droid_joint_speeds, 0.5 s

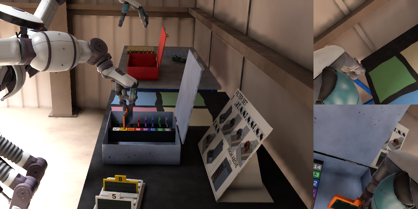R joints 14 114 29 121 -107 68 -106, 689 -419 1049, 7 -2 -100, 91 -41 8, 0, tips 21 47 153, 25 67 155, 9 56 79. L joints 21 131 40 103 111 -67 39, 686 307 1282, 0 0 -100, -100 0 0, 119, tips 21 13 152, 30 -130 154, 6 -130 154. Torso joints 306. Base. Camera 745 -1747 1535, 4 94 -34, 100 -3 3

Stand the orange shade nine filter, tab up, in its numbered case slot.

[-0.17, 0.20, 0.14, 0.08, 0.04, -0.16, 0.07, 1.00, 0.000, 0.000, 0.000, 0.000, 0.000, 0.000, 0.000, 0.000, 0.000, 0.00, 0.00, 0.00, 0.00, 0.00, 0.00, 0.00, 0.00, 0.000, 0.000, 0.000, 0.000, 0.000, 0.000, 0.000, 0.000, 0.000, 0.001, 0.000, 0.000, 0.000]
